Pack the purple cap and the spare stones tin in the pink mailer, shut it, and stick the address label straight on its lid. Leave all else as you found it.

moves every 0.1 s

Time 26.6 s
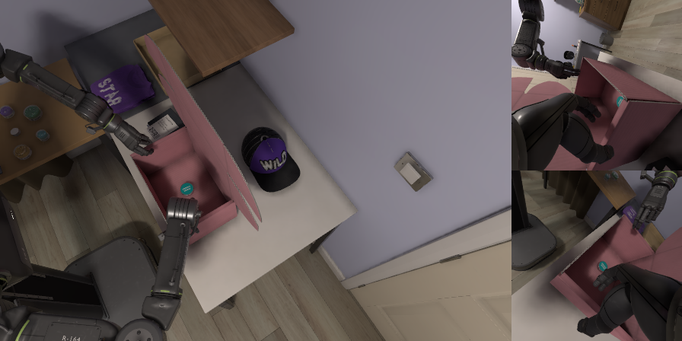C566 R451746314526594476450534579056t513505605i520573605m506574606r492534556l483533550e441690235 L408747382544585528446500584047t513490604i520431605m505431605r491466556l482467550e313678412

R498514500i500496500m500495500 L499514499t500494500i500505500
R498515500t500504500i500496500m500495500 L499515500t500496500i500505500m500505500
R498515500t500504500i500495500m500495500 L499515500t500496500i500505500m500505500
R498513499t500504500i500495500m500495500 L499514499i500505500
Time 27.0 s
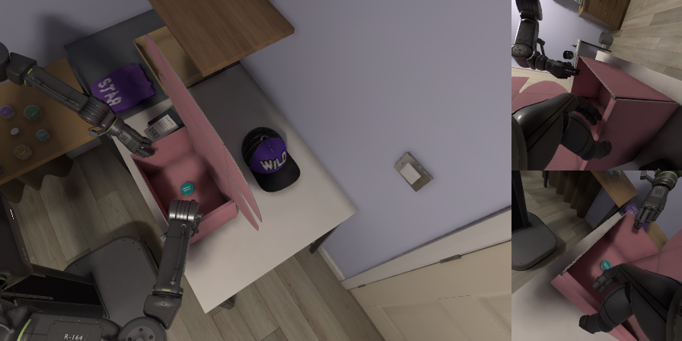C566 R451752314526594476450534579044t513510605i519567605m505566606r492534556l483533550e441693235 L408753382545585528447500584033t513483604i520438605m505438605r491466556l482467550e314681412

R498509499t500504500i500495500m500495500 L499510499t500497500i500505500m500504500
Rt500504500i500495500m500494500 Lt500497500i500505500m500504500
Rt500504500i500495500m500494500 Lt500497500i500505500m500504500
Rt500504500i500495500m500494500 Lt500496500i500505500m500504500
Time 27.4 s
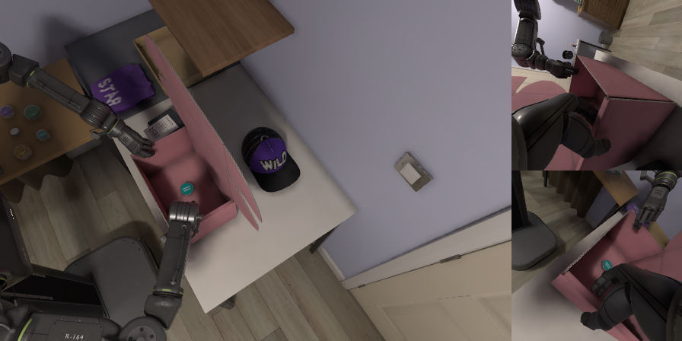C566 R451754314526594476450534579033t513515605i519561605m505560606r492534556l483533550e440694235 L408755382545585528446500584024t513480604i520444605m505443605r491466556l482467550e315682412

Rt499505500i500495500m500494500 Lt500496500i500505500m500504500
Rt499505500i500494500m500494500 Lt500496500i500505500m500504500
Rt500505500i500494500m500494500 Lt500496500i500505500m500504500
Rt500505500i500494500m500494500 Lt500496500i500505500m500504500
